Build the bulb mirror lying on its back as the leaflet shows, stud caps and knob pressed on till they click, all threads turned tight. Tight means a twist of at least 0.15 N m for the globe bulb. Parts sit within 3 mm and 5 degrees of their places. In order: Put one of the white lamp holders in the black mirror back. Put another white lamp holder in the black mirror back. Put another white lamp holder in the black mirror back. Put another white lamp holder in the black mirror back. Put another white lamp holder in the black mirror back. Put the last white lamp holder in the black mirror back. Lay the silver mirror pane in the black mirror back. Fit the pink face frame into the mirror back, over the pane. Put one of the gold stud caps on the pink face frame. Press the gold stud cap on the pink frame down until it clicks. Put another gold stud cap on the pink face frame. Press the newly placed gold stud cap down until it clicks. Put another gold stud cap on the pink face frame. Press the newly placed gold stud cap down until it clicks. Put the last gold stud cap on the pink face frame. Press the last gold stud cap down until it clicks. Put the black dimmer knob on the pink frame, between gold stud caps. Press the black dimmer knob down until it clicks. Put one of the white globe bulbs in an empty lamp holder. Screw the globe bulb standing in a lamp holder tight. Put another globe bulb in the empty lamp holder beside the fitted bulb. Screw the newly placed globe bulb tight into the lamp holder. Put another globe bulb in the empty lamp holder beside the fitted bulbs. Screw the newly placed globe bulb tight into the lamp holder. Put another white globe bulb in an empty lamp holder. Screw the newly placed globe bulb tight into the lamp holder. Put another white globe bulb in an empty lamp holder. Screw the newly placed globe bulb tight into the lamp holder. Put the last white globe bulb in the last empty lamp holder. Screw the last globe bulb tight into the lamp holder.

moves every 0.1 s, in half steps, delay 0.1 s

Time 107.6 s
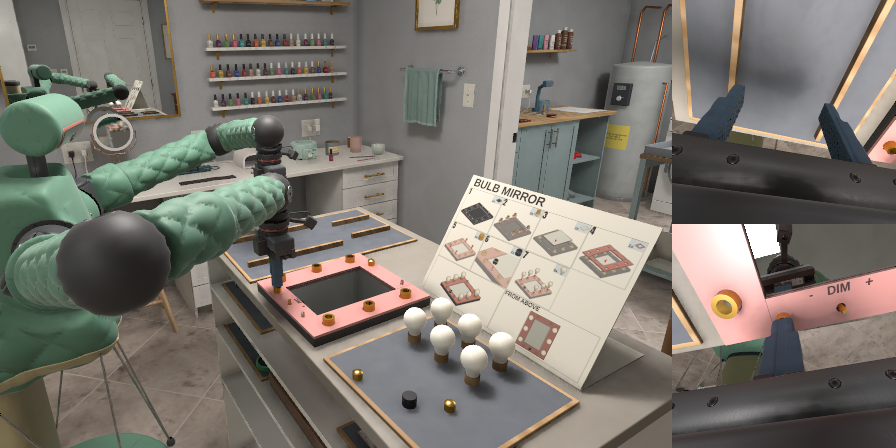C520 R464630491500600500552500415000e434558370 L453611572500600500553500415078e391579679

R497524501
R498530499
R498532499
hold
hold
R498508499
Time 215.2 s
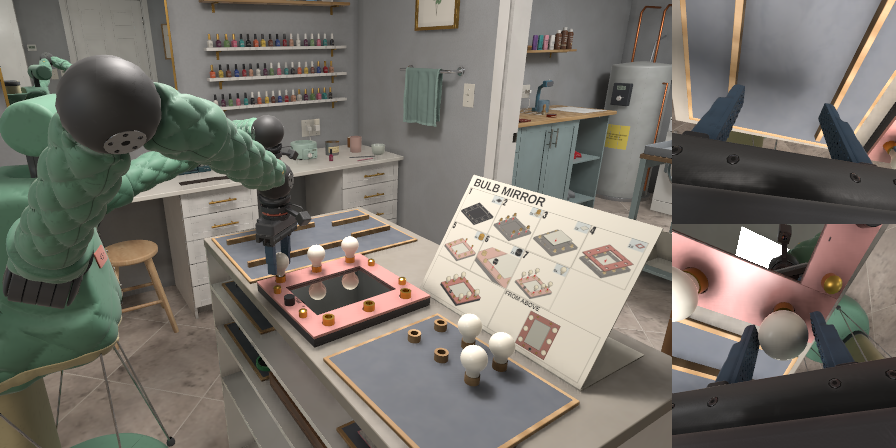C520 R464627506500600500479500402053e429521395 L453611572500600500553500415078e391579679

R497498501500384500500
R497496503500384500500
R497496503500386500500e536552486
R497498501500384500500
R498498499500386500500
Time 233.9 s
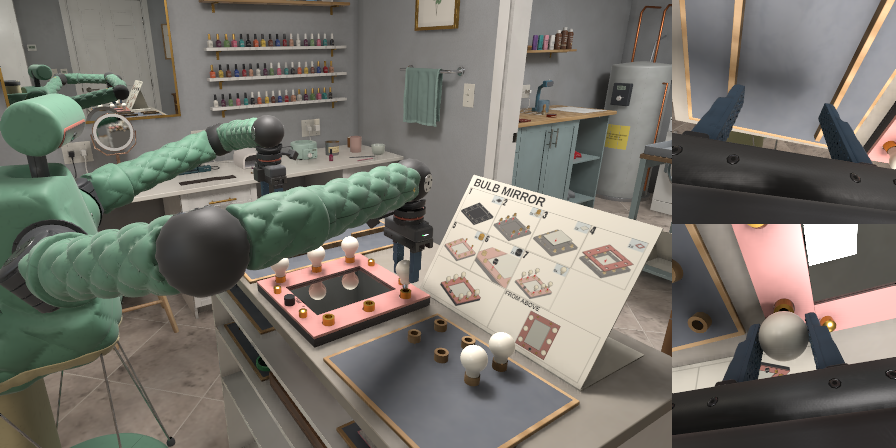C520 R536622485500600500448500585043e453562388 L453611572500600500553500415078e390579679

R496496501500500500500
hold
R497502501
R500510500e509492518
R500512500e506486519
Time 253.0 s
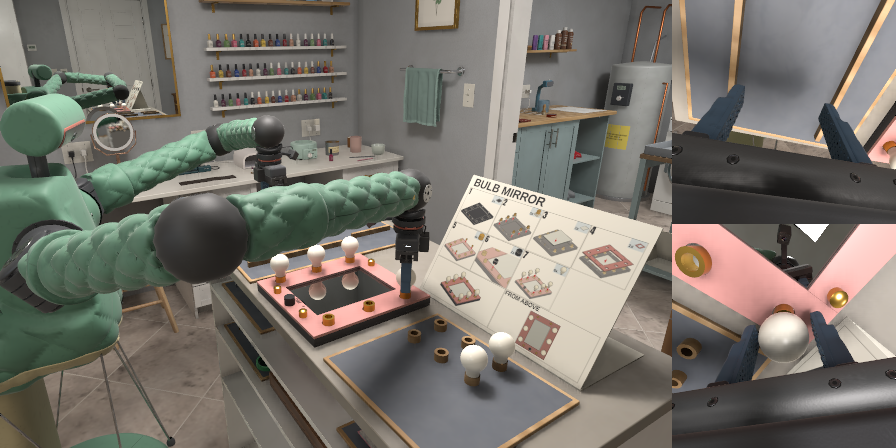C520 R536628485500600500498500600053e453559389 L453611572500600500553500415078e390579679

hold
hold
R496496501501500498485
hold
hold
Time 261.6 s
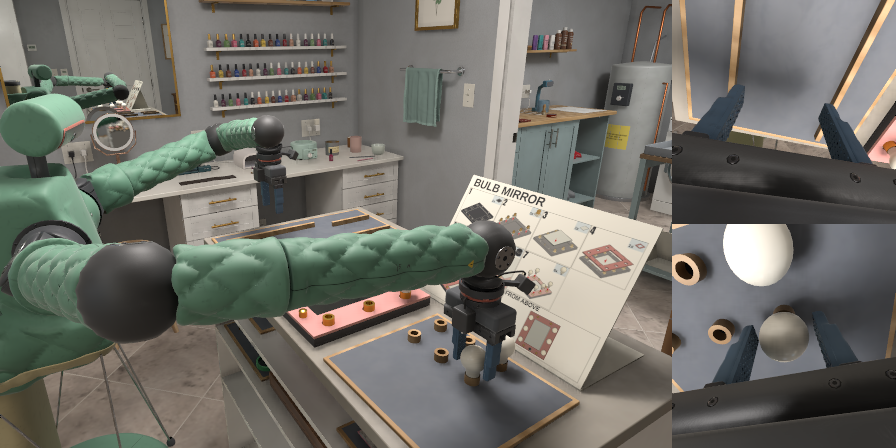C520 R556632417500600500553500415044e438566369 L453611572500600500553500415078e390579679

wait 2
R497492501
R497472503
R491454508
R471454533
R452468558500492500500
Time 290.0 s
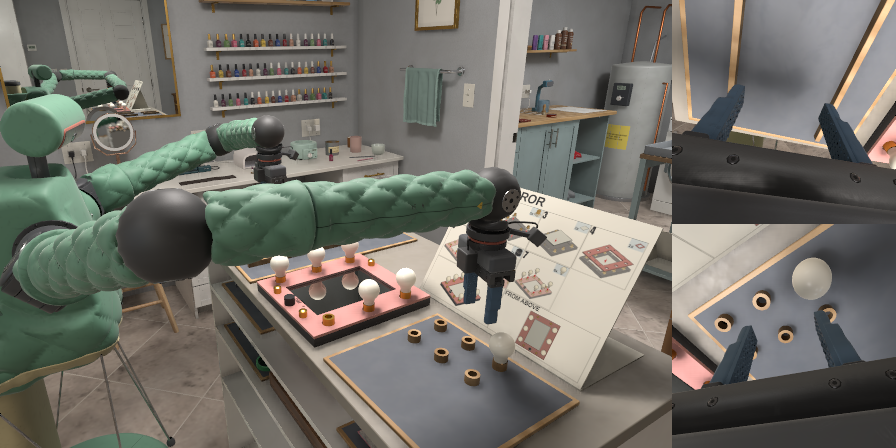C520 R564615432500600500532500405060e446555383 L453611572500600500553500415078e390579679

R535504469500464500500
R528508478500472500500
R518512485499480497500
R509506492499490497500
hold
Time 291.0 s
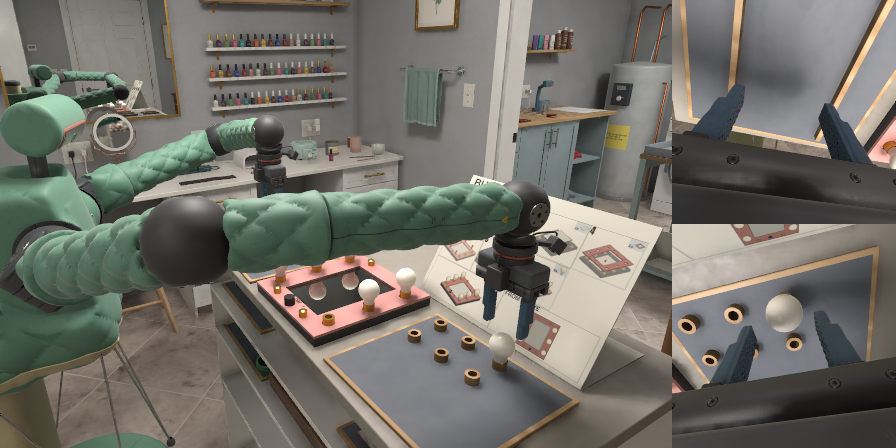C520 R571620426500600500553500415060e450558386 L453611572500600500553500415078e390579679

R496542501
R496544501
R496538499
R496528499500500500478
R496514501
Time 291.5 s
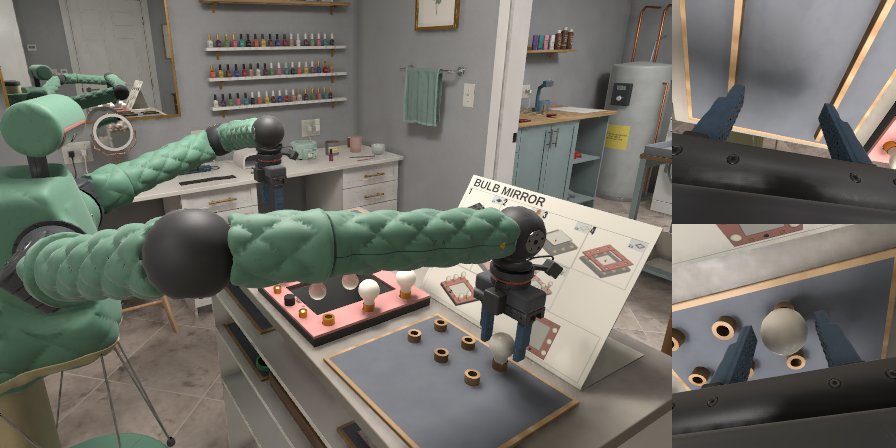C520 R571631426500600500553500415060e450562385 L453611572500600500553500415078e390579679

hold
hold
R496492501
R496472501
R488454505500500500494
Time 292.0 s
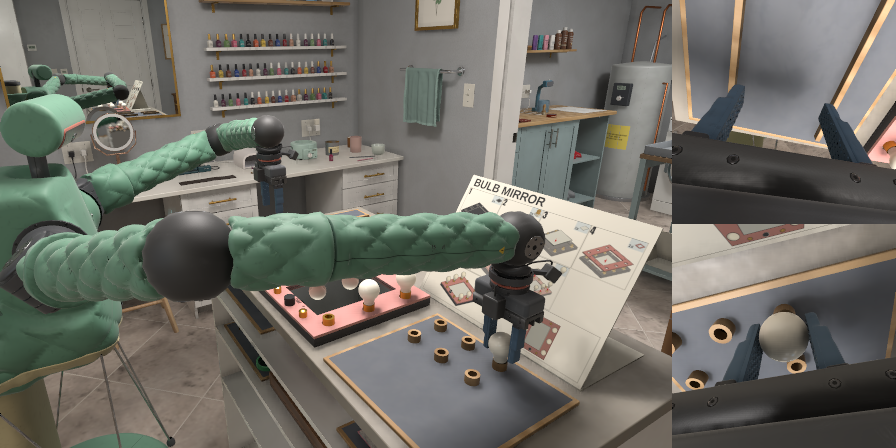C520 R571630426500600500553500415043e450562384 L453611572500600500553500415078e390579679

R457454517
R421468531500492500500
R405482534500454500500
R404486536500414500500
R408490537500392500500e475526460
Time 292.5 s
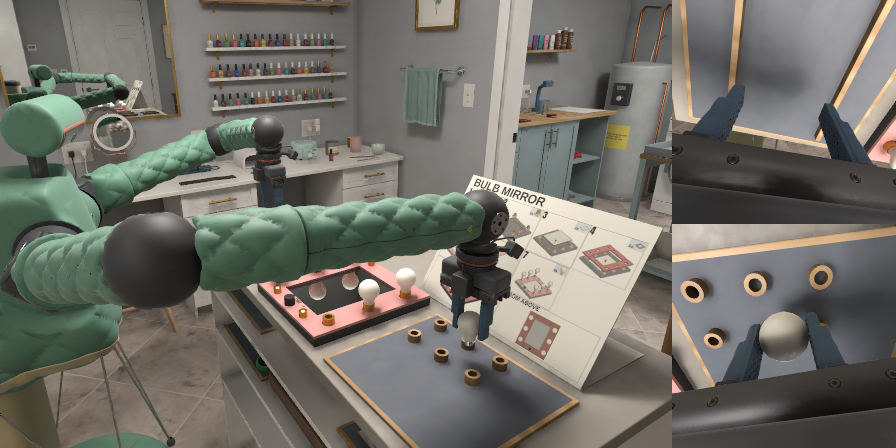C520 R553623434501600500577499436043e440561373 L453611572500600500553500415078e390579679

R410490538499390502500e479528466
R408490537499388502500e481528469
R409490536499390502500e481526473
R406488537502386501500e481528473
R406490537501386503500
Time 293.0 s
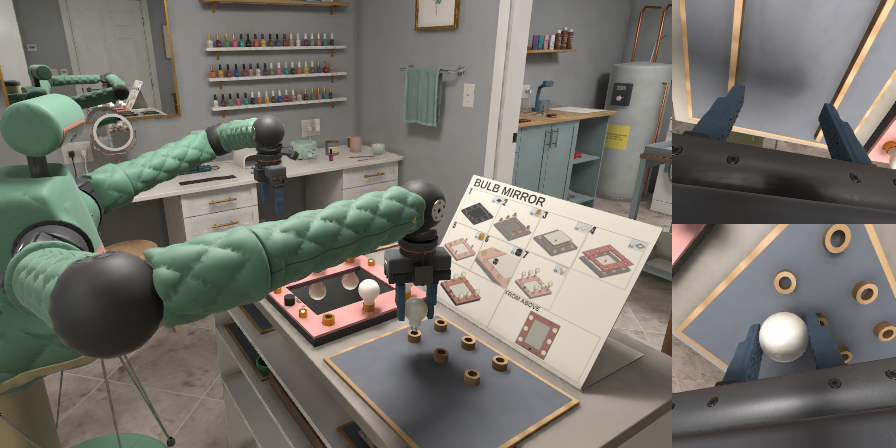C520 R529622443501600500595500532043e431569362 L453611572500600500553500415078e390579679

R410488536499390502500
R408492537499390502500
R410492536500390500500e490522486
R410490536500390500500e492522487
R414492533499390502500e493516489
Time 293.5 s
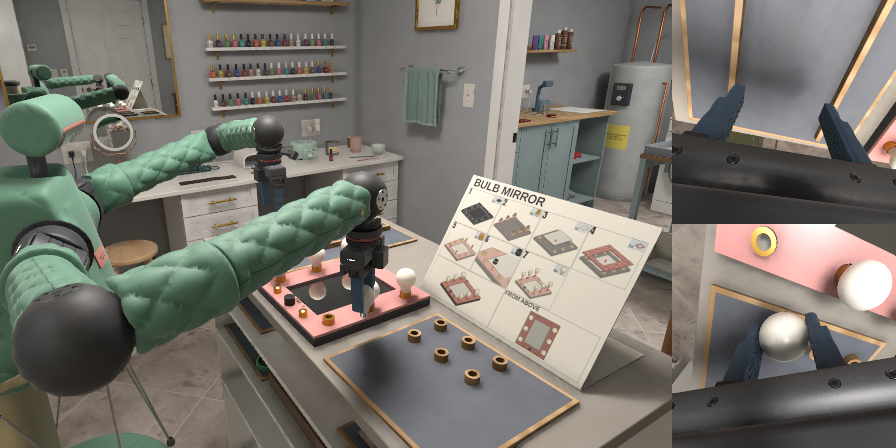C520 R507620453501600500524500597043e426576356 L453611572500600500553500415078e390579679

R418496532501388503500e494512492
R442508523501388503500e501512498
R466514514500398500500e506510502
R485512508500436500500
R493502502500474500500
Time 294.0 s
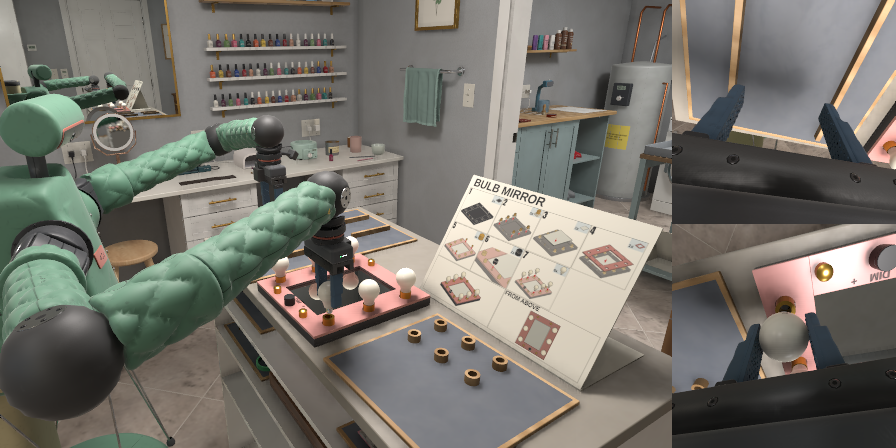C520 R494622458500600500440500580043e424579354 L453611572500600500553500415078e390579679

hold
hold
R497502501
R497510501
R496512501
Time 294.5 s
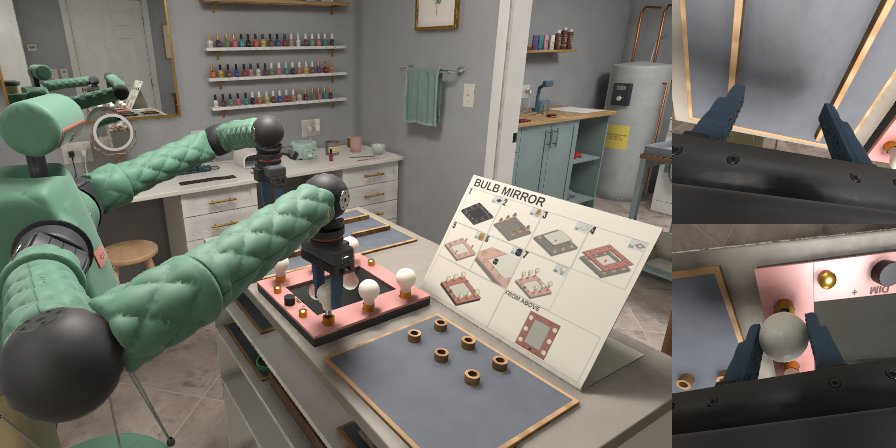C520 R494624458500600500438500578043e424580354 L453611572500600500553500415078e390579679

R496508501
R497504501
R497502501500508500500
R497500501500546500500
R497500501500588500500
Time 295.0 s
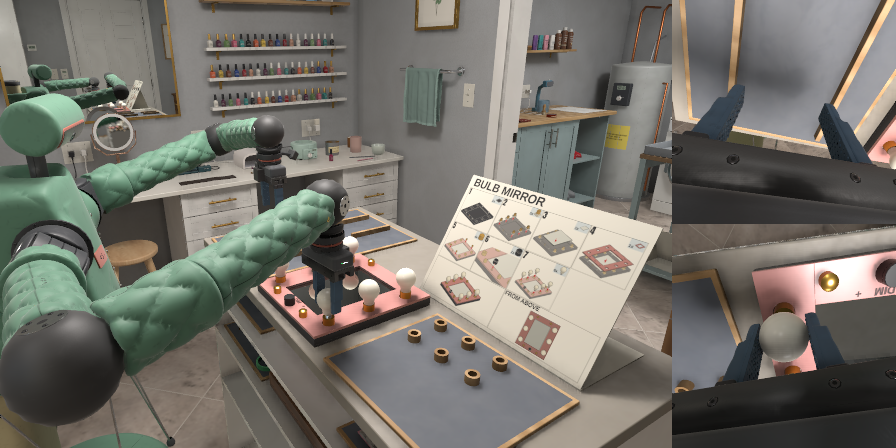C520 R494626458500600500449500586043e424580353 L453611572500600500553500415078e390579679

R498498499500610500500e506494506
R498498499500614500500
R497498501500616500500
R497498501498616499500e506488506
R496498501498616499500
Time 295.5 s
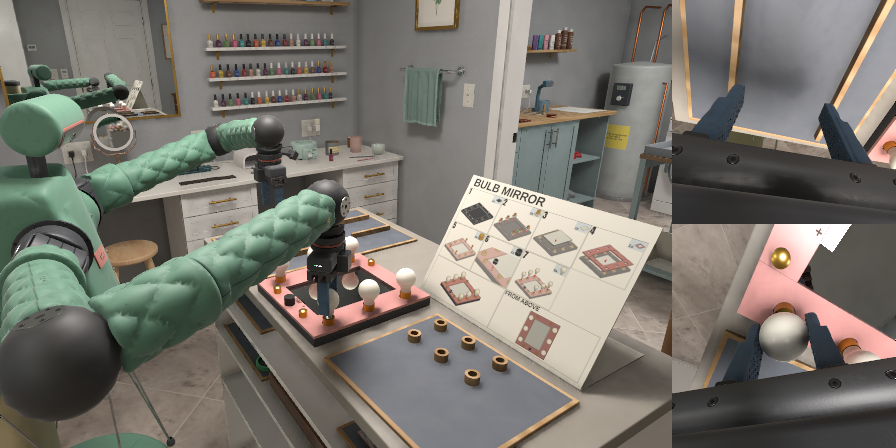C520 R494626458500600500547500588043e423579354 L453611572500600500553500415078e390579679

R496498499500616500500
R496498499500614500500e504490506
R496498501498614499500
R496500501497614501500e510488509
R496498501499612502500
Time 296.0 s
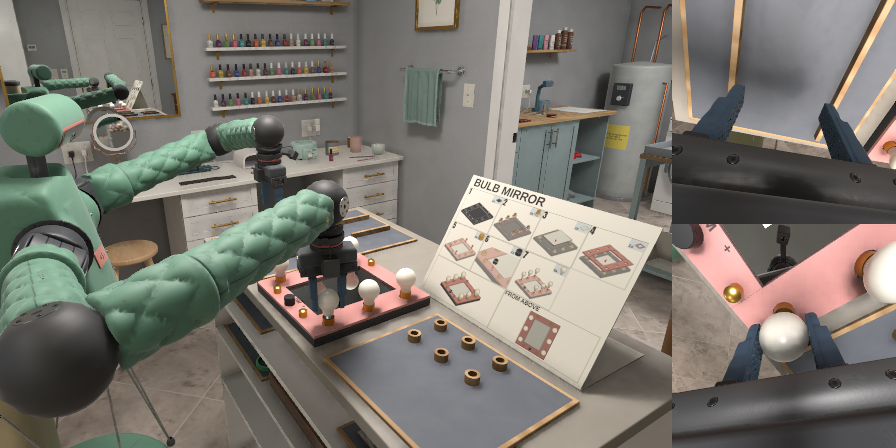C520 R494626458500600500600500503043e423577353 L453611572500600500553500415078e390579679

R496498501500614500500
R496498501500614500500e506486508
R496500501500614500500
R497500501499614502500e508490507
R497498501499614502500
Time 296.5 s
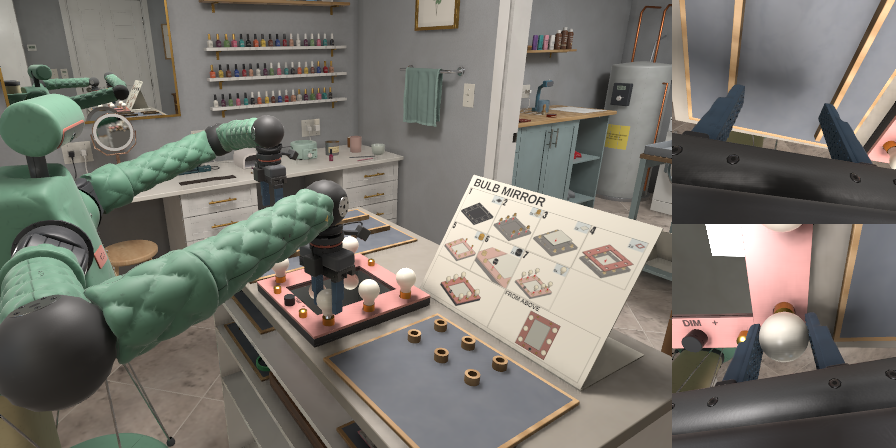C520 R494626458500600500553500415043e422576354 L453611572500600500553500415078e390579679

R497498501500614500500
R496498501501614498500
R496498499500614500500e504490506
R496498499500614500500
R497500501500618500500
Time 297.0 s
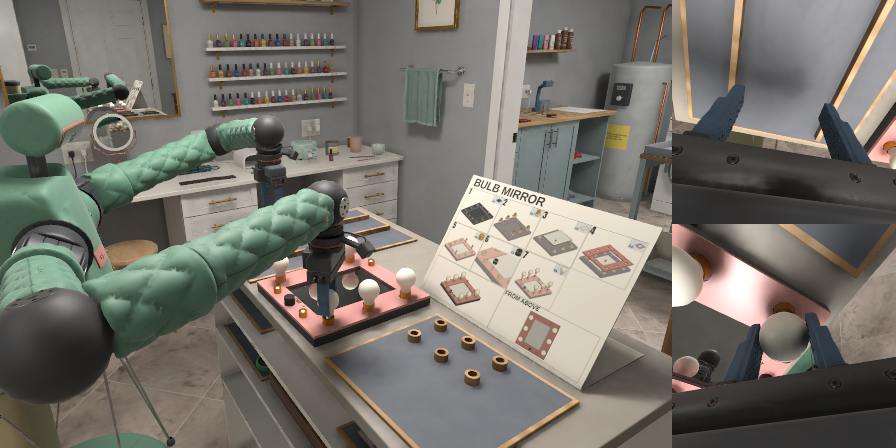C520 R494626458500600500453500412043e422574354 L453611572500600500553500415078e390579679

R497498501500614500500e507484511
R496498501500606500500
R496498499500568500500
R496498501499526502500
hold
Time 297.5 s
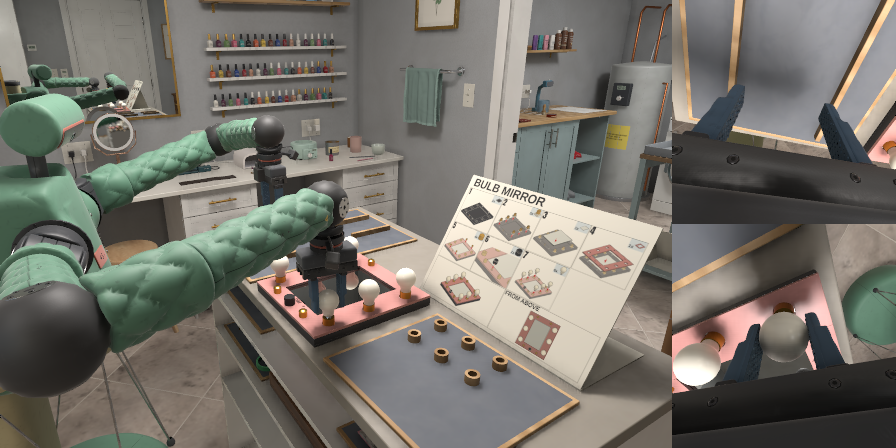C520 R494626458500600501406500465043e421572354 L453611572500600500553500415078e390579679

R496498501
R496498501500500500510
hold
hold
hold
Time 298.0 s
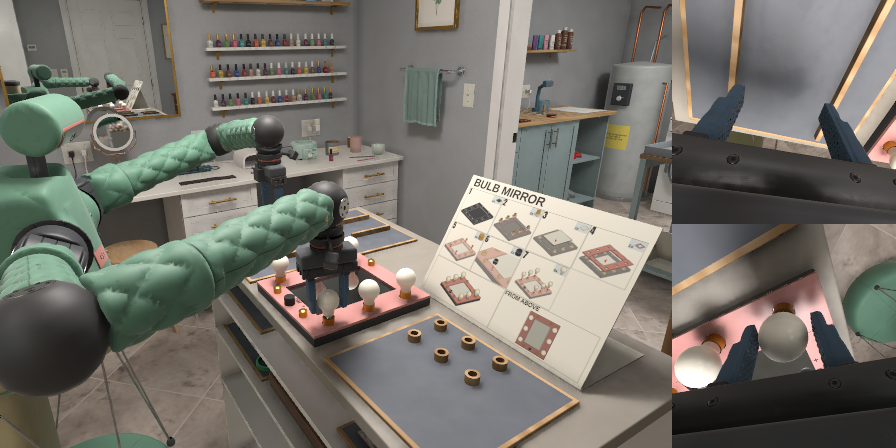C520 R494626458500600501406500465053e421572354 L453611572500600500553500415078e390579679

R497496501498492499500
R497496501498452499500e512500508
R497496501500410500500
R498498499500390500500
R498496499500384500500
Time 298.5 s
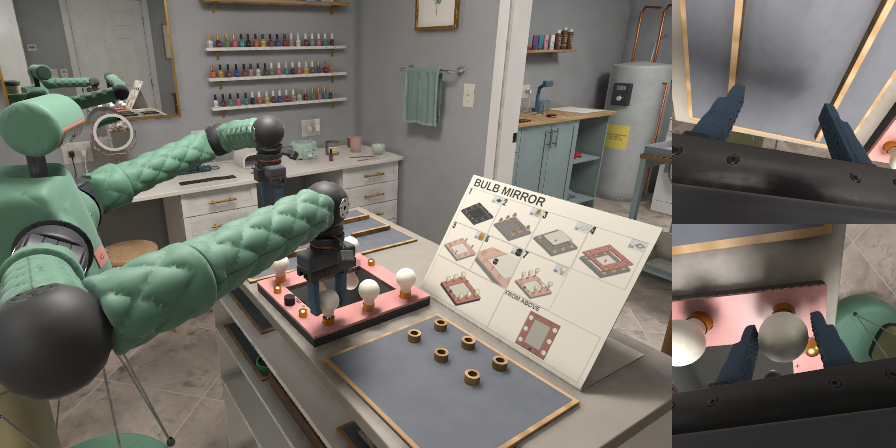C520 R494626458500600500437500422053e422573354 L453611572500600500553500415078e390579679

R496496501500386500500e511506506
R497496501500388500500
R497498501500384500500
R497496501500384500500e510500508
R496496501500388500500
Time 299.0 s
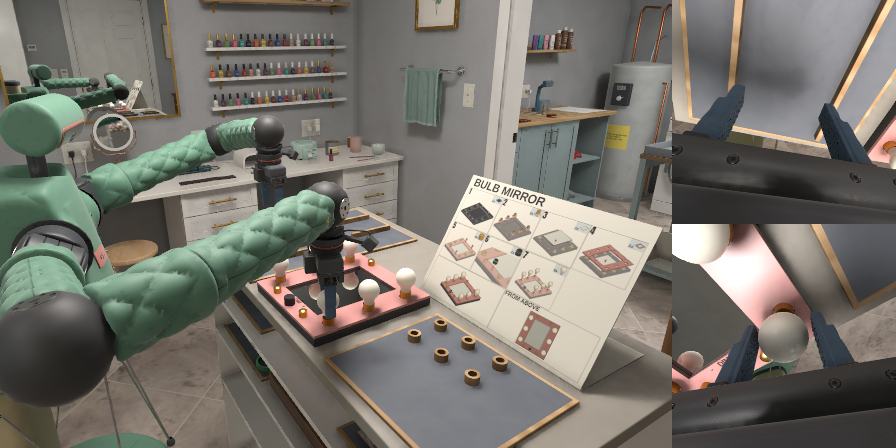C520 R494626458500600500536500407053e422575354 L453611572500600500553500415078e390579679

R497496501500386500500
R497496501500384500500e511504506
R497496501500386500500
R498498499501388498500
R497496501501384498500
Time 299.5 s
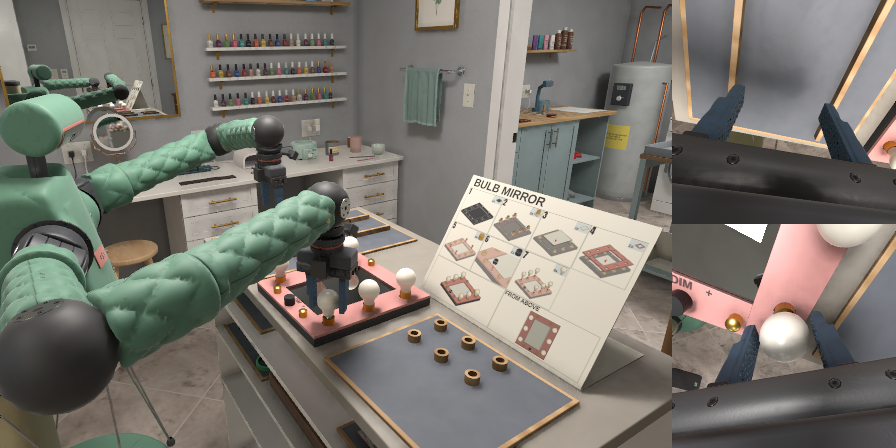C520 R494626458500600500599500484053e423577353 L453611572500600500553500415078e390579679

R496496501500384500500e509502505
R496496501498386499500
R497496501500384500500
R497496501500384500500e509502505
R497496501500384500500
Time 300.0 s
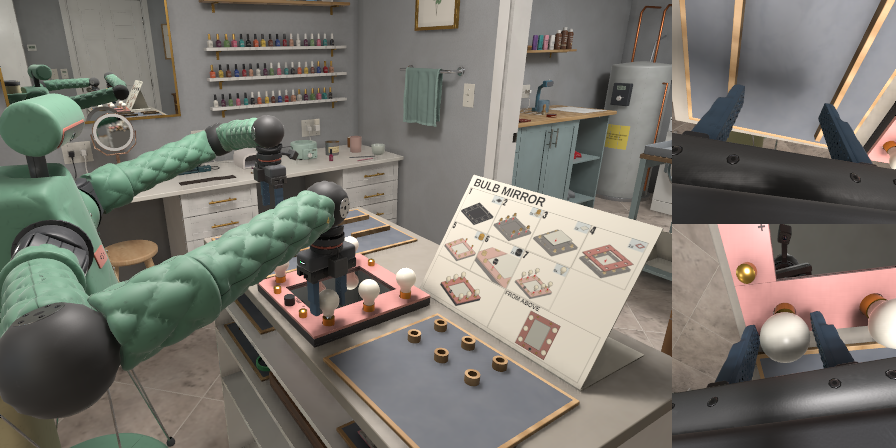C520 R494626458500600500563500578053e423579353 L453611572500600500553500415078e390579679

R497498501500386500500
R497496501500386500500e509502505
R496496501501384498500
R498496499501386498500
R497496501500392500500
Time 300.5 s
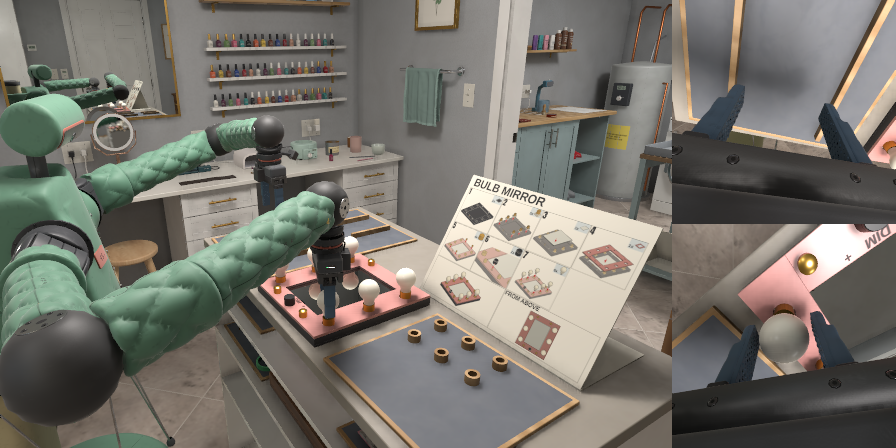C520 R494626458500600500465500594053e423580353 L453611572500600500553500415078e390579679

R497496501500430500500
R497496501500474500500
hold
R497496501500500500485
hold
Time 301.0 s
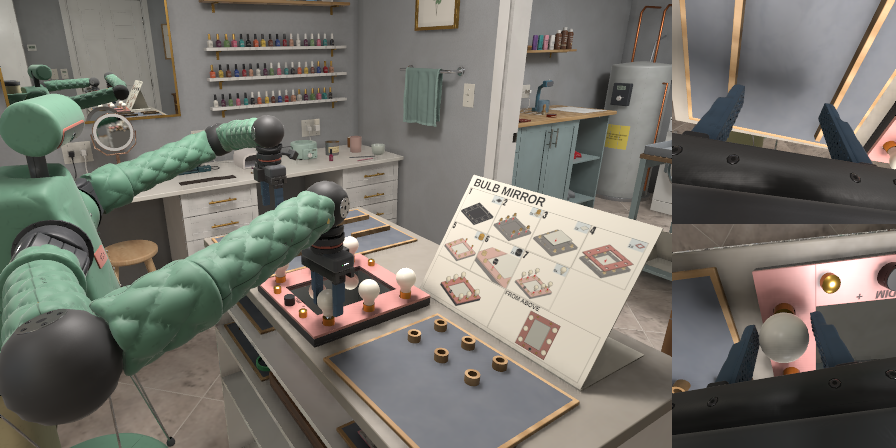C520 R494626458500600500438500578052e423580353 L453611572500600500553500415078e390579679

hold
hold
R496498501500508500500
R496498501500548500494e507500504
R497498501500588500500
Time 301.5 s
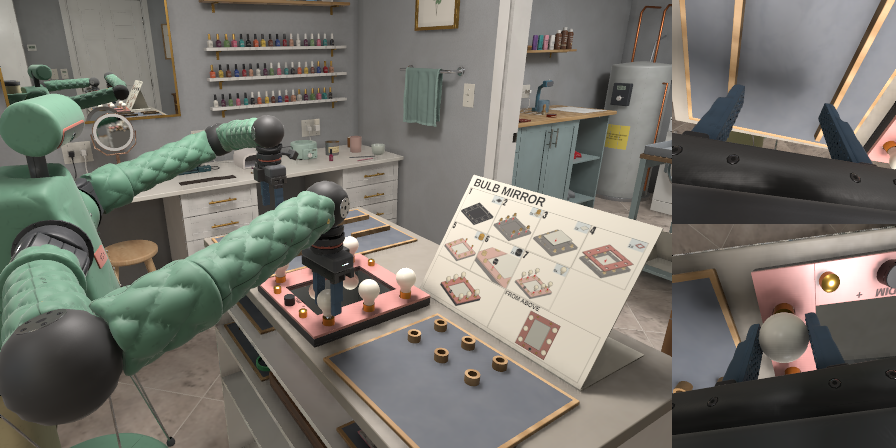C520 R494626458500600500449500586043e423580353 L453611572500600500553500415078e390579679

R497498501500610500500
R497498501500616500500e506492506
R496498501498616499500
R496498499500616500500
R496498499500614500500e504490506
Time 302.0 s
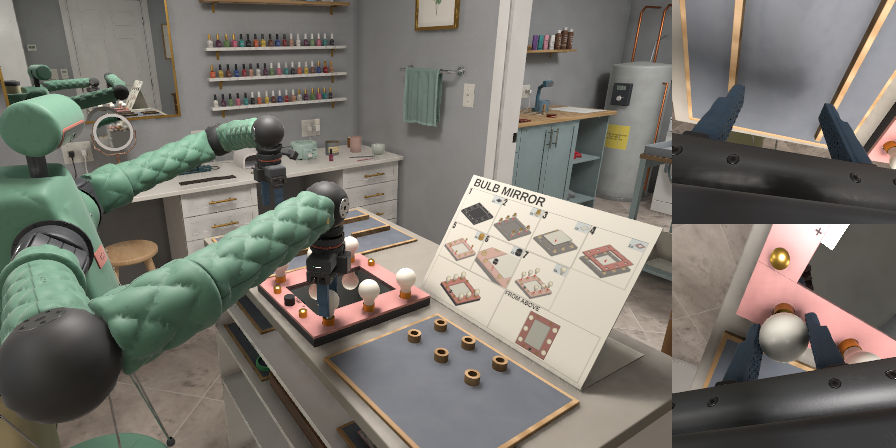C520 R494626458500600500547499588043e423579353 L453611572500600500553500415078e390579679

R496498499499616502500
R497498501497614501500e511488510
R496498501497614501500
R496498501499614502500
R496498499500614500500
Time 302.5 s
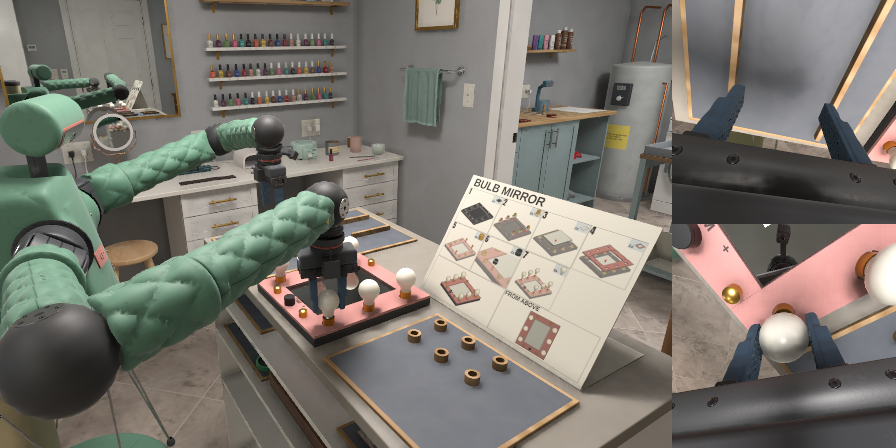C520 R494627458500600500600500503043e423578353 L453611572500600500553500415078e390579679

R496498499500614500500e508490509
R496498501499614502500
R496498501499614502500
R496498501500614500500e506488508
R496498501500614500500
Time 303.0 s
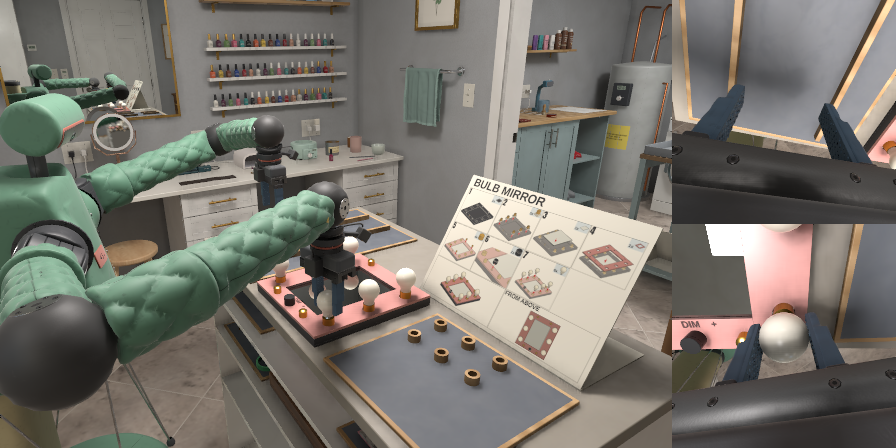C520 R494627458500600500553500415043e422576354 L453611572500600500553500415078e390579679

R497498501500616500500
R497498501500614500500e506488506
R497498501500614500500
R498498499500614500500
R498498499500616500500e504484508
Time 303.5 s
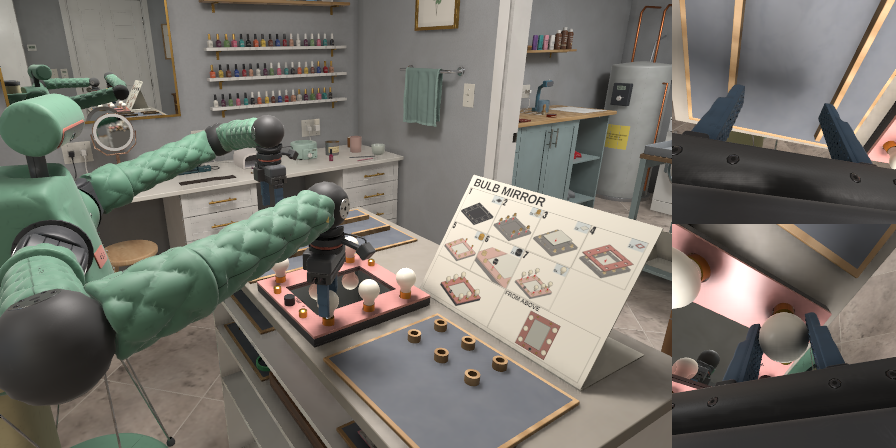C520 R494627458500600500453500412043e422573354 L453611572500600500553500415078e390579679

R496498501501616498500
R496498501500606500510e506488508
R496498501500568500500
R497498501500526500500
R497496501
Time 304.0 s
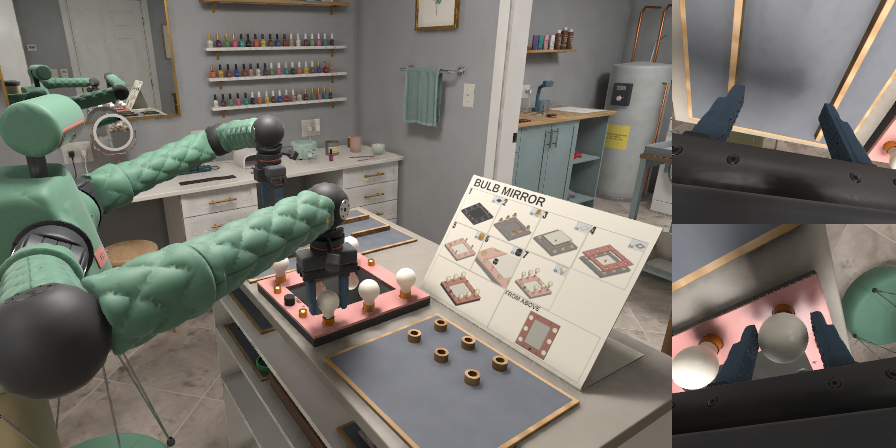C520 R494627458500600501406500465053e421572354 L453611572500600500553500415078e390579679

hold
hold
R496496501498454499500
R497496501498406499500
R497496501500388500500e511504506
R498496499500388500500
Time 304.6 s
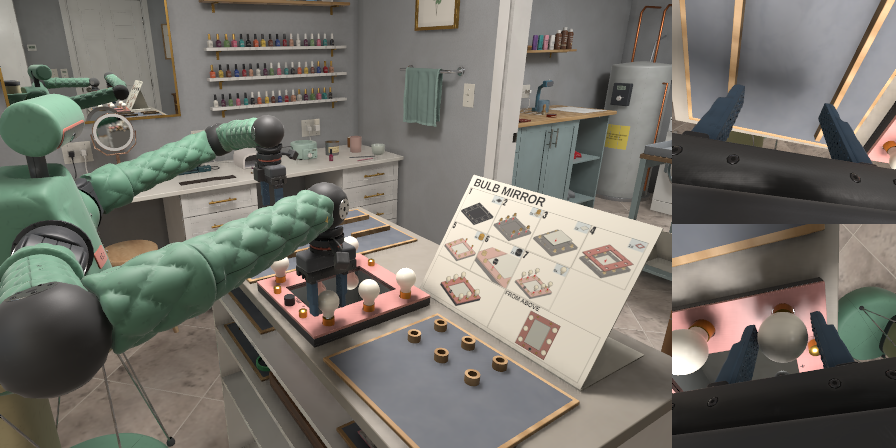C520 R494627458500600500430500429053e422573354 L453611572500600500553500415078e390579679

R498496499500386500500
R497496501500386500500e511504506
R497496501500386500500
R497498501500386500500
R497496501500386500500e509502505
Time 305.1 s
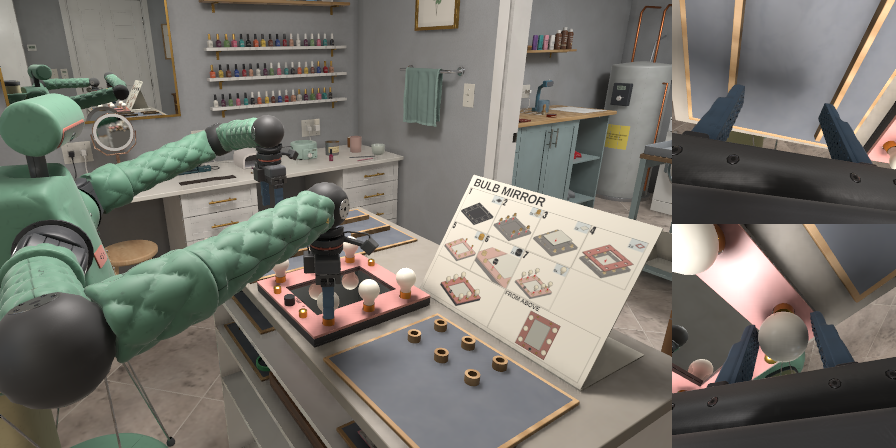C520 R494627458500600500525500403053e422575354 L453611572500600500553500415078e390579679

R496496501500384500500
R496496499500386500500
R497496501500384500500e511504506
R497496501500384500500
R497498501500386500500
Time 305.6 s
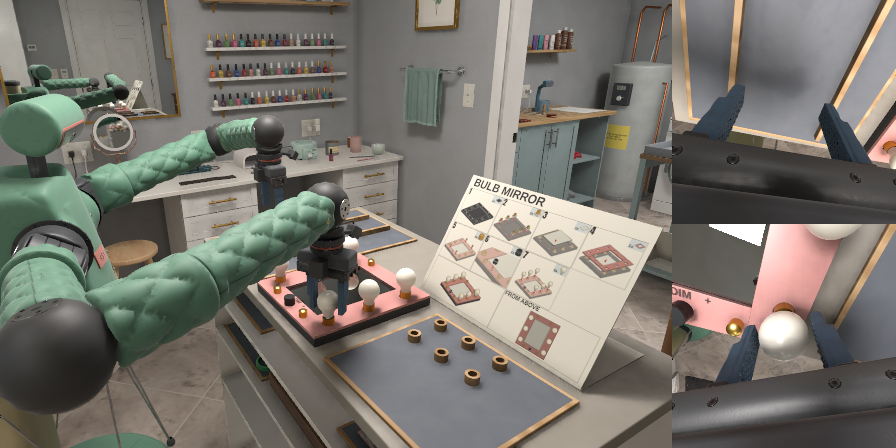C520 R494627458500600500597501474053e423578353 L453611572500600500553500415078e390579679

R497496501501386498500
R497496501501384498500e507502504
R496496501500384500500
R496498501498386499500
R497496501500386500500e509500505
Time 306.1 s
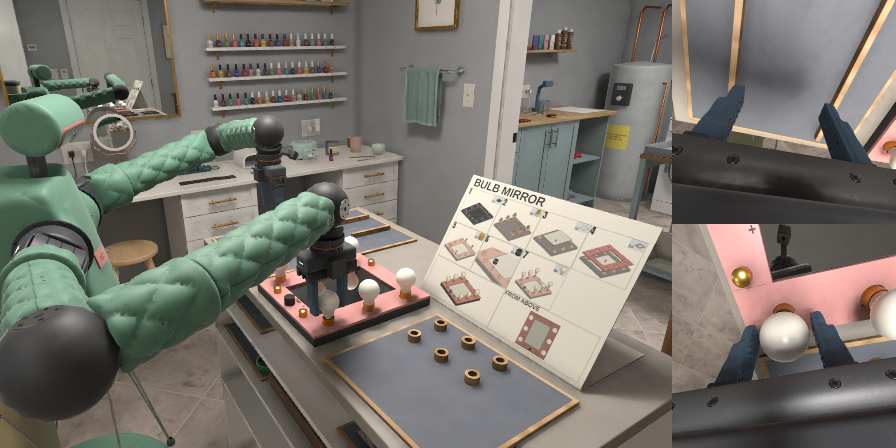C520 R494627458500600500571500570053e423579353 L453611572500600500553500415078e390579679

R497496501500384500500
R497496501500384500500
R497496501500384500500e509502505
R497496501500386500500
R497498501500394500500
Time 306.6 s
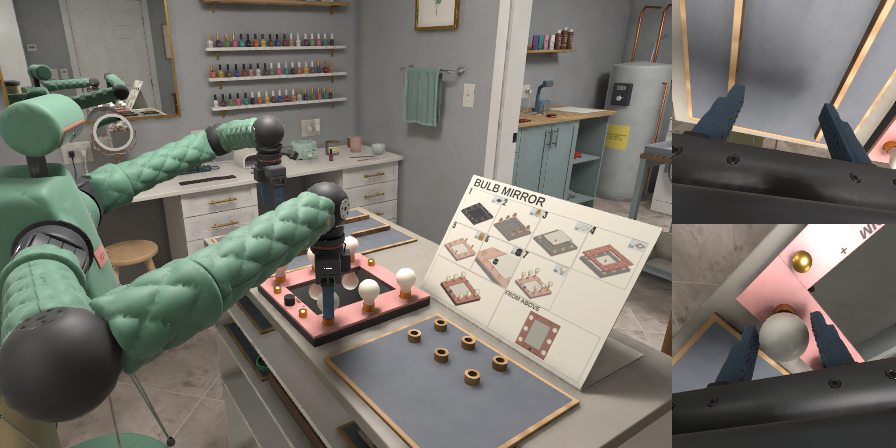C520 R494627458500600500474500597053e424580353 L453611572500600500553500415078e390579679

R497496501501430498500
hold
R496496499500496500500
R498498499500500500485
R497498501
